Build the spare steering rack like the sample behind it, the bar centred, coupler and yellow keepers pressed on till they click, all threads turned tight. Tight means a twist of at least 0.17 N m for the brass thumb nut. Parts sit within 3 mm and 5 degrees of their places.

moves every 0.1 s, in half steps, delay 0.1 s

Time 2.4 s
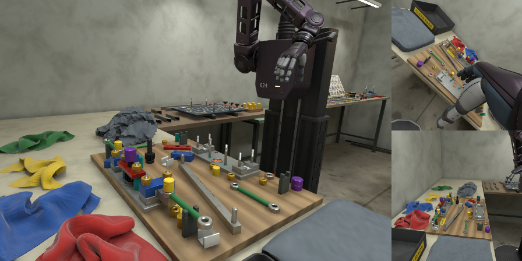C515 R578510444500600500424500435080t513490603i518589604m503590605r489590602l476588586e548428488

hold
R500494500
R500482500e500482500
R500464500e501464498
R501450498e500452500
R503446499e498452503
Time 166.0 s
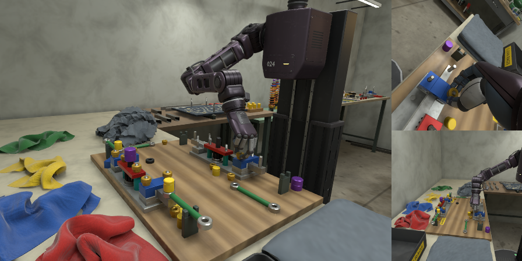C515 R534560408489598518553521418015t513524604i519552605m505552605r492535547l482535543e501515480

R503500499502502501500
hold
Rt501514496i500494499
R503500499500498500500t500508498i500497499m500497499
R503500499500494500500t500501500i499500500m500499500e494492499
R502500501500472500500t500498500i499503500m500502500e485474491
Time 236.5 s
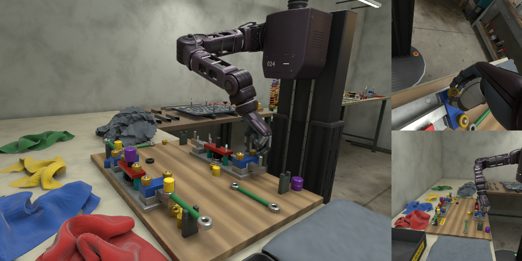C515 R545561416480598509588522459015t512525604i520552606m505553605r492533550l482533545e495489468

R507498497500544500500t503513496i499492497m500495498l500501499e498560534
R507498497500534500500t503511497i499494498m500496498e519632556
R504498498500532500500t504512497i499494498r500501499e546666566
R500500500500534500500t504515496l500501499e568658558
R498500499502530501500t504517495i498494498m500496499e570616538
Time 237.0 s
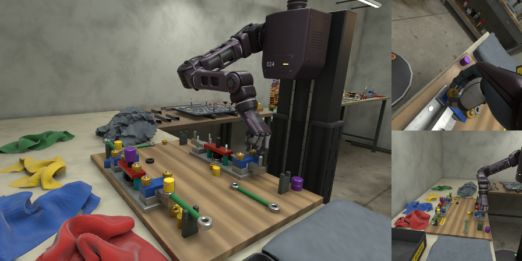C515 R545561416486598515568520429015t512524605i520551605m505552605r492535548l482534543e498510479

R500502500502522501500i498492497m500495498r499501499e552570522
R500502500
Rm500494498
Rt503511497i499493498m500497499r500501500
Rt502512497m500496499
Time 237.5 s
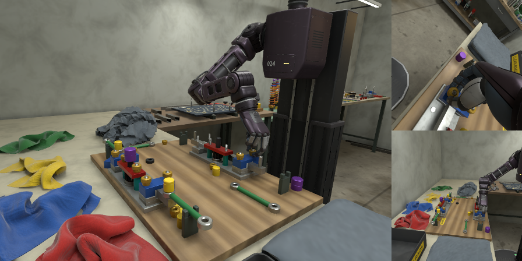C515 R545561416488598517558521421015t513525604i520552605m505552605r491536547l482535543e508526485

Rt502511497i499494498m500497499
R502500501500496500500t501504499i499498499m500499499
R503500499500488500500t500499500i500501500m500501500r500499500e489488495
R503500499500452500500t500497500i500503500m500503500e462448477
R503500502500414500500t500496500i500504500m500504500e446408455
R502500504500390500500e452388437
R502500504500384500500i500503500r500500501l500500501e475396430
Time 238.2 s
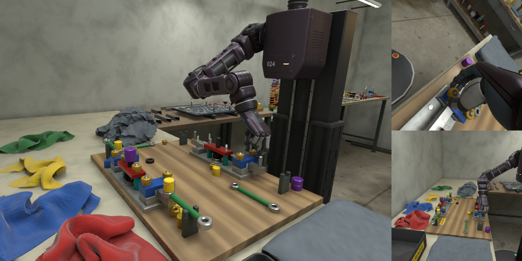C515 R545561416483598512579521442021t512522605i520555605m505555605r492535547l482535543e502517480

R502500501500382500500m500501500r500500503l500499503e496414430
R503498502500382500500r500499503l501498505e514422424
R502498504500382500500r500499506l500499503e525422421
R500498504500380500500r500499504l501498503e533424424
R498500503500382500500t500501500m500501500r500500503l501499502e536470445
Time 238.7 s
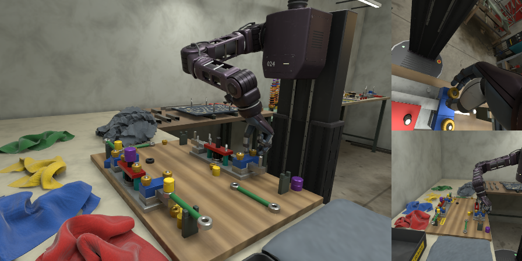C515 R545561416480598492592521534025t512520605i520558605m505557605r492534551l482534547e501495463

R499500502500382500500r500500502l501499502
R499500502502382501500e539470456
R499500502502386501500l500500501e543446449
R497498501502422501500r500500501
R500498500500464500500i499500500
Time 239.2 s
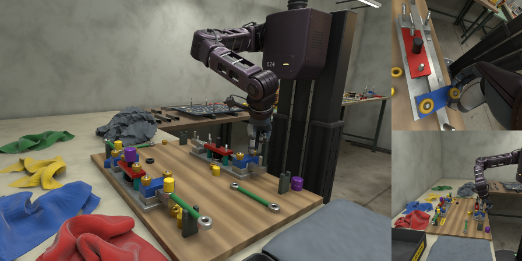C515 R544561416495598479521521595025t512521605i521558605m505558605r492534555l482532549e510485450

Rl500500501
R502500501
hold
R503500499500502500500t500505500i500495500m500496500
R503500499500504500500
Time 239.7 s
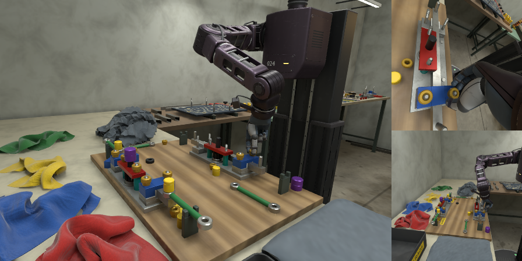C515 R544561416499598479506521598025t512521605i520558605m505558605r492534555l482532550e512483448

R502500501500508500500t500505500i500495500m501496500
R502500501500514500500t500499500i500494500m501496501
R503500502500534500500i500499500m500496501e487516513
R504500500500570500500t501504499i500498499m499500500e474538531
R506500499500600500500t501511497i499497498m500498498r500500499l500501499e465554546
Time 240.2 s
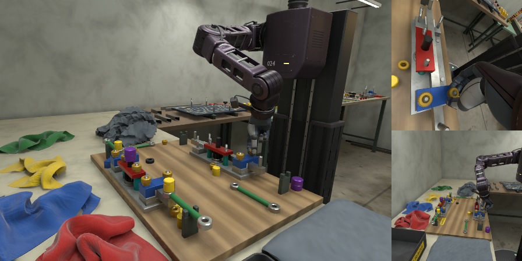C515 R544561416496598479517521596018t512522605i520553606m506553606r492534555l482532550e510485449

R504500498500614500500t502517496i499494498m500496497r500500497l501500498
R504500500500616500500t502513497
R506500499500616500500t503513496l501500498
R506500499500614500500t503514496i499493498m500494498r500500498l501500498
R506500499500616500500t504516495i499493498r500500498e465506549
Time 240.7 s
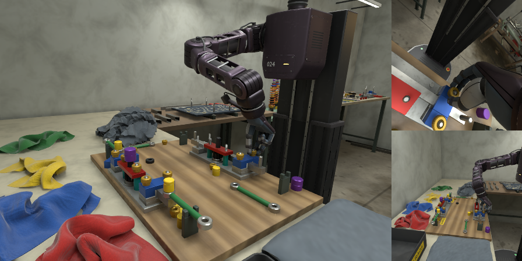C515 R544561416481598491587521545015t511525604i520552605m505553605r492534553l483533548e502492460

R504500498500614500500r500500498l500500498
R504500498500614500500r500500498l500500498
R504498498498602499500r500500498l500500498
R504498498498576499500
R508498498498552499500m499494497r500501498l500501499e501554533
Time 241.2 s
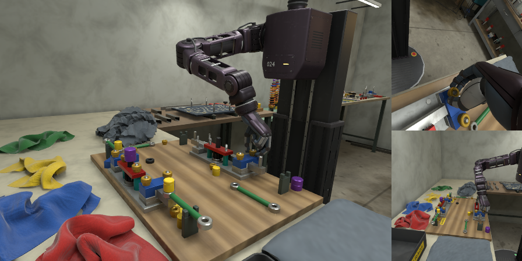C515 R545561416481598510587521456015t511525604i520552605m506553605r492534550l483533545e495492470

R509498496499540502500e527632556
R507498497499540502500e561678568
R503500499499542502500e586668559
R500500500502530501500t505517495m500496499r499501499l500501499e571608537
R503500499502516501500
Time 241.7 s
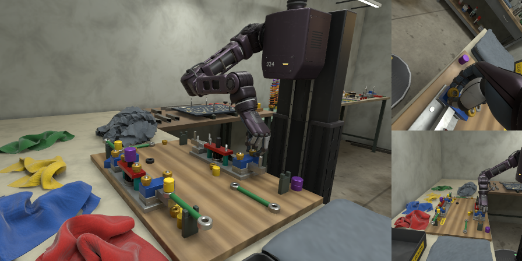C515 R545561416487598516563520425014t511524605i520551605m505552604r492535548l482534544e503520483

R503500499
hold
hold
hold
R504500500499494502500t504514496r500501499
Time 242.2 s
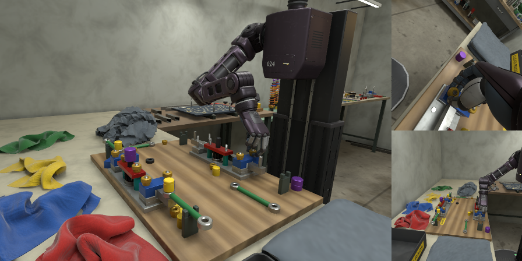C515 R545561416488598517557521421014t512525604i520552605m505552605r491535547l482535543e508526485

R504500500499484502500t502507498i499497499m500498499e486482492
R506498501500448500500t500499500i500501500m500501500r500499500e460442473
R506498501502410501500t500497500i500503500m500503500r500499500e444402449
R503498502502390501500t500496500i500505500m500505500e454388434
R502498501500386500500e477400430
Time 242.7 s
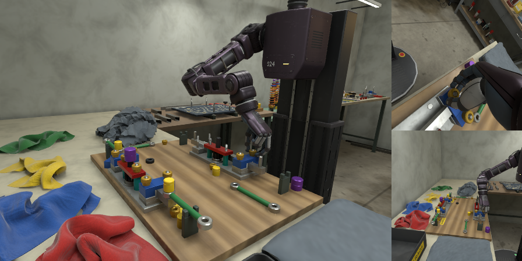C515 R545561416481598511585521451020t512522605i520554605m505554605r491535547l482535543e502516480

R502498501501384498500m500501500e497412428
R501498503501382498500i500502500m500501500r500499503l500499502e513420426
R501498503500382500500l500499504e524418423
R501498503500384500500t500501500m501501501r500499506e533434431
R498500503500384500500e536478449
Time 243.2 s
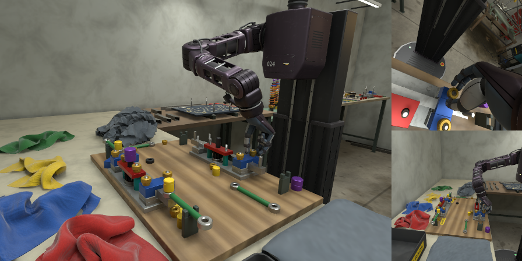C515 R545561416481598490587521544025t512520605i520558605m505558605r492534550l482534546e501494462

R498500503500384500500l500500501e535486458
R499500502500384500500r500500502l500500501e537466455
R499498502500392500500r500500502l500500501e538446453
R500498500502428501500l500500501
R502500501500468500500l500500501
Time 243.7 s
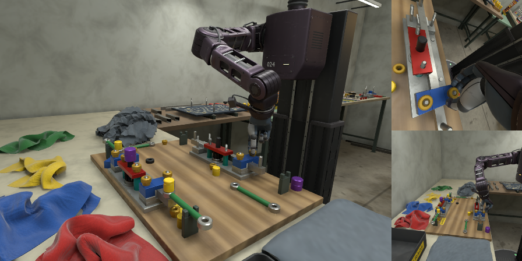C515 R544561416497598479515521597025t512521605i520558605m506558605r492534555l481534548e510485450

R502500501500494500500l501499502
hold
hold
R503500499500502500500t500506500i500495500m500494500
R503500499500506500500
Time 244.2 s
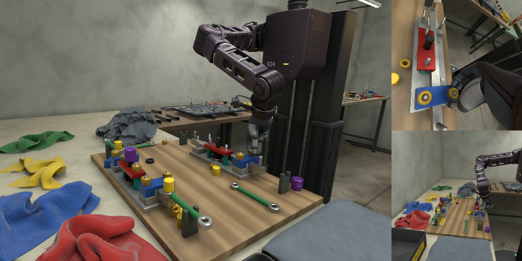C515 R545561416498598479509521597024t512521605i520558605m506558605r492534555l482533550e511483448

R502500501500512500500i500495500m500494500
R502500501500522500500t500499500i500495500
R503500499500556500500t501507498i499498499m500497498e482532522
R504500498500590500500t502514496i499497498m499495497r500500498l500501498e468552541
R504500498500610500500t502516495i499495498m499494497l501500498e461552551
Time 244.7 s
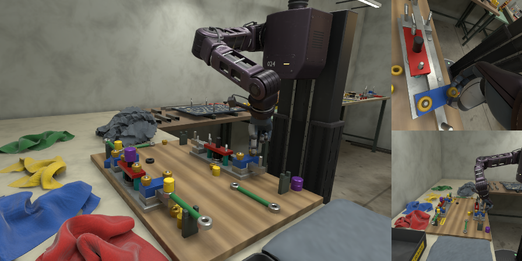C515 R545561416492598481535521591017t512524605i520553605m506552605r492534555l482533550e510486450

R503500499500614500500t502512497i499496499m500496499r500500497l501500498e463542552
R504498498500616500500t503512497i499495499m500495499l501500498
R504500498499616502500t503514496i499494498m500494498r500500498l500500498
R504500498499616502500t504515495i499493498m500493497r500500498l500500498
R501500498500614500500r500500498l500500498
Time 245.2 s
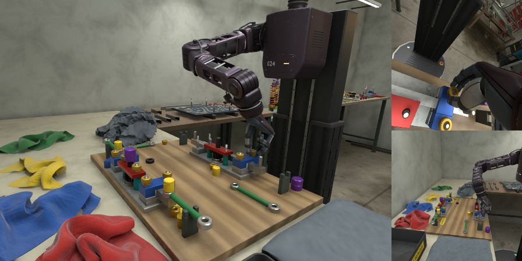C515 R545561416479598496595522523015t511525604i520553605m505552605r492533552l483533546e501494462

R501500498498614499500r500500498
R501498498498612499500r500500498l500501498
R501498498498584499500
R503498499500556500500
R511498497500536500500r500501499l500501499e507564530
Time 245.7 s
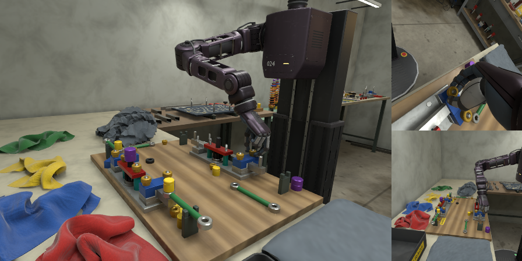C515 R544561416483598512580521443015t512525604i520554605m506552605r492533549l482534544e494494472

R508498498500532500500t503513496i499494498m499494498e533632553
R503498499499532502500t503516495r500501499e557658561
R500498500499532502500t504517495e570634547
R500500500499528502500r500501499e563596531
R498500499502518501500
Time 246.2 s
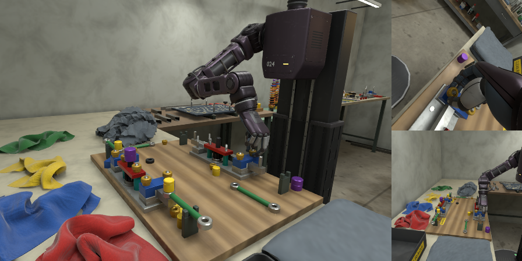C515 R544561416488598516561520423015t511525604i520553605m505552605r492534548l482535543e503520483

R501500498
Rt503513497r499501499
Rt502510497i499495499m500496498
hold
Rt501506498i499498499m500498499
Rt500501500i500500499m500500501r501500500
Rt500498500i500502500m500502500
Rt500496500i500504500m500504500
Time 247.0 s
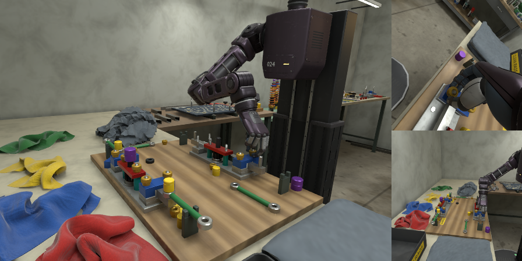C515 R544561416488598517557521420016t512524604i520554605m505552605r491536547l482535543e507526484

Rt500492500i500509501m500510500r500499501l500500501
Rt501493500i500507501r500497503l501498502
Rt501496500i500504500r499499505l500498504
Rm500501500r500499504l500499503
Rl500500502
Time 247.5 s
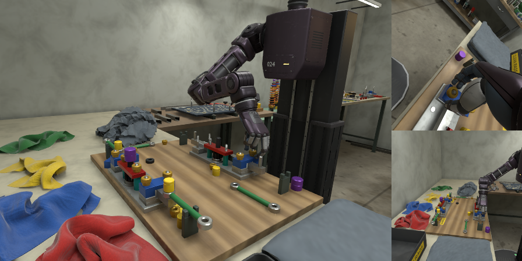C515 R544561416488598517557521420033t513516605i520562606m505562606r492533550l482533545e507526484

Rr500500502l500501503
hold
Rr500500502l500500501
Rr500500502l500500501
hold
Rl501499501
Rr500500501
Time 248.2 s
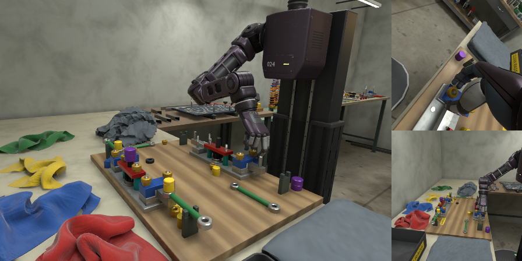C515 R544561416488598517557521421033t513516605i520562605m505562606r492534555l482533549e507526484

R502492501e505498503
R502478501e505484503
R503462499e503466502
R503450499e498454499
R501446498e498452499
R501448498e498452499
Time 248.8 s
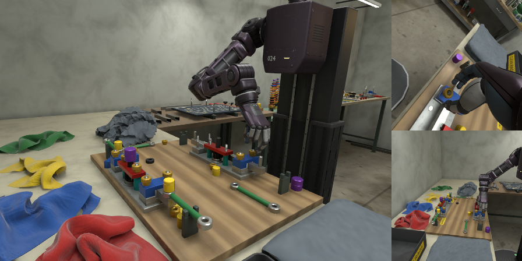C515 R544555416488598517557521420033t513516605i520562605m505562606r492533556l483533550e508520484

R501450498e500452500
R503452499e499452502
R503452499e499452502
R503454499e499454502
R502456501e501456503
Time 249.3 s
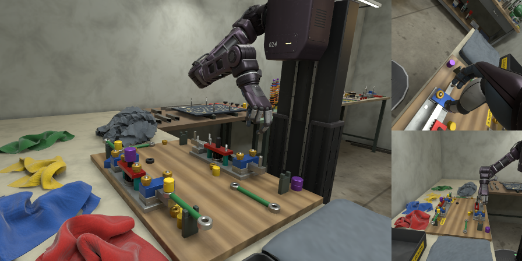C515 R544542416488598517557521420033t513516605i520562605m505562606r492533556l483533550e508508484

R502458501e501456503
R500466500e502458504
R501480498e502472504
hold
hold
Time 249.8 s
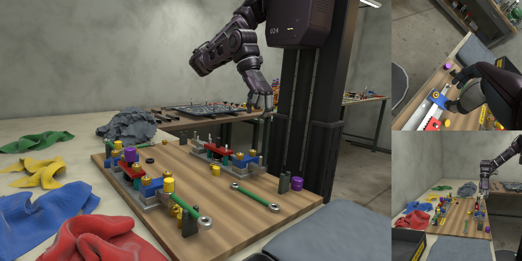C515 R544533416488598517557521420033t513516605i520562605m505562606r492533556l483533550e508498484

hold
hold
hold
hold
R507500500499498497500
R514498499498494492500e494496501
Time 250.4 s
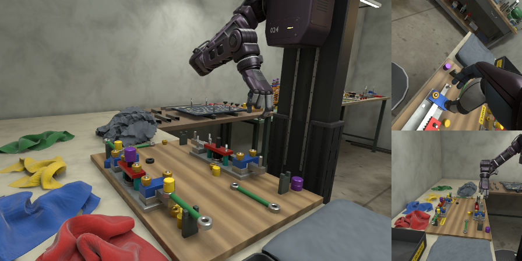C515 R544533416488598517557521421033t513516605i520562605m505562606r492533556l483533550e508498484

R523496497498492485500e490490501
R530494497496490479500e486486501
R535492496494488471500e486486501
R541486495493488465500e483484501
R542478493492492460500e480480502
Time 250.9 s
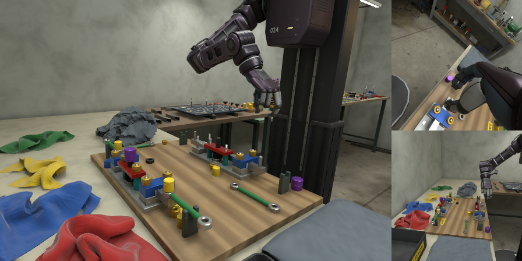C515 R551532415504599514566508425033t513516605i520562605m505562606r492533556l483533550e506496485

R541472490492496455500e477476503
R535464484493502451500e477474503
R526456476490510447500e476470504
R511450467490520447500e475468506
R493448454490532447500e474466508
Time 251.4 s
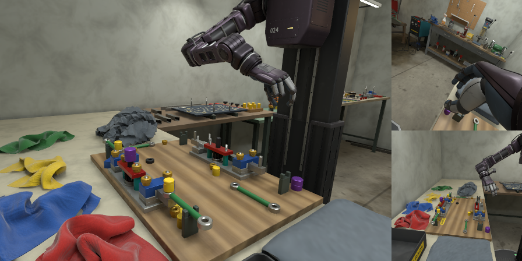C515 R560523411542590506562476425033t513516605i520562605m505562606r492533556l483533550e501490485

R470450442491544450500e474464508
R440454430493558454500e473462509
R409464423496570460500e473460509
R380478424503578469500e475460510
R351496432509586477500e477458511
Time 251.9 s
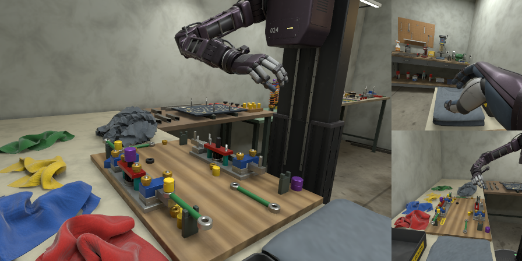C515 R547512394569568474510456411033t513516605i520562605m505562606r492533556l483533550e494480487

R325512449514592485500e478458512
R309528472520596494500e478454512
R297542502529596499500e480458514
R294552533537596504500e482458515
R303554565544592506500e484460514
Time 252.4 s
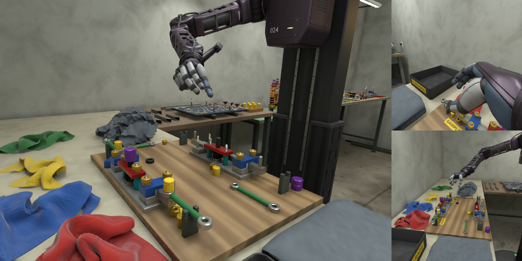C515 R501517386539571441439471426033t513516605i520562605m505562606r492533556l483533550e489470490

R323552591549586504500e486460515
R347546608550578503500e488464512
R371538623551572501500e489466510
R397530627549564500500e491468511
R421522625547558496500e493472512
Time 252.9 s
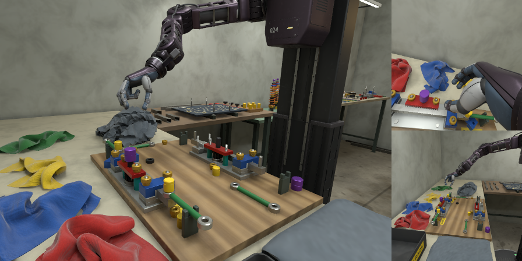C515 R459529411501592461404490474033t513516605i520562605m505562606r492533556l483533550e485461493

R445514616544550494500e494476506
R463508602537542492500e496478507
R478502585530534493500e496482510
R488500565525526494500e498488503
R496498545518516494500
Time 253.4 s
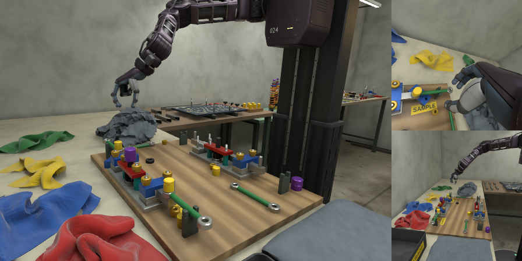C515 R447533438498600493400498510033t513516605i520562605m505562606r492533556l483533550e484455496

R499498525512510496500
hold
hold
hold
hold
hold
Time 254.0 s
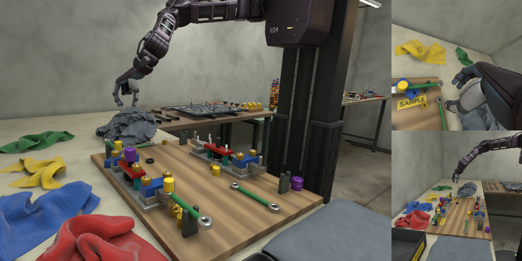C515 R446533443500600500401500516033t513516605i520562605m505562606r492533556l483533550e484454496

R504498498
hold
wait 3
R503496499e499500502
Re499502506
Re498506508
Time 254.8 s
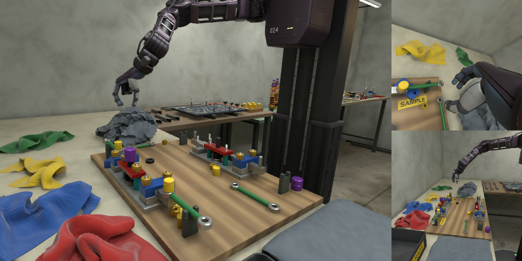C515 R446532443500600500401500516033t513516605i520562605m505562606r492533556l483533550e484454496

Re498508508
Re496512510
Re497516512
Re498518515
Re497516512
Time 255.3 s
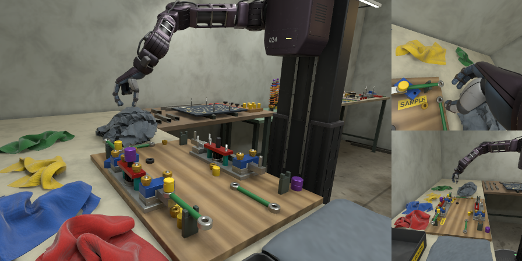C515 R446532443500600500401500516033t513516605i520562605m505562606r492533556l483533550e483457498

Re498516511
Re501516510
Re500518512
Re500522512
Re503520511
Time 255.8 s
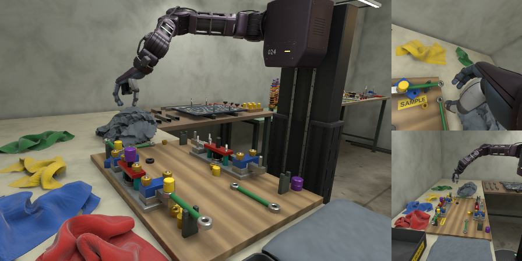C515 R446533443500600500401500516033t513516605i520562605m505562606r492533556l483533550e483461500

Re501518510
Re501516510
R503500499e501510506
Re501508503
hold
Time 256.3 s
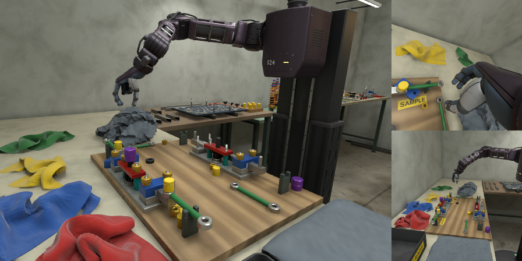C515 R446532443500600500401500516033t513516605i520562605m505562606r492533556l483533550e483465502

hold
hold
R503522502e500502496
R503546502
R502570501
R503584499
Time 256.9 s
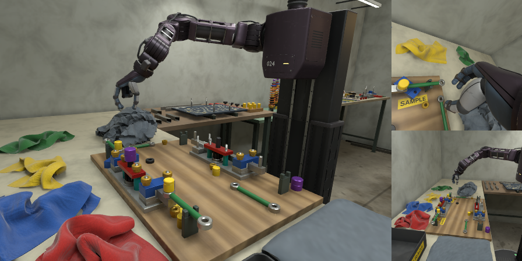C515 R446537443500600500401500516033t513516605i520562605m505562606r492533556l483533550e483467501

R503590499499500502500
R503588499e504550479
R504584498e506548475
R503582499e508548479
R503570499e508546479
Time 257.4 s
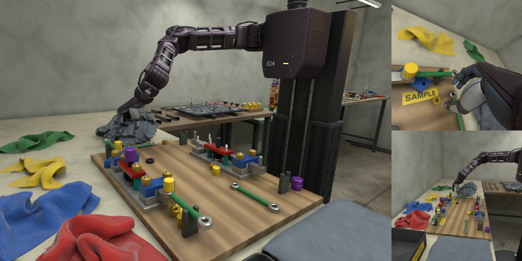C515 R446558443500600500401500516033t513516605i520562605m505562606r492533556l483533550e483479497

R502556501
R503532499
R503512499
hold
hold
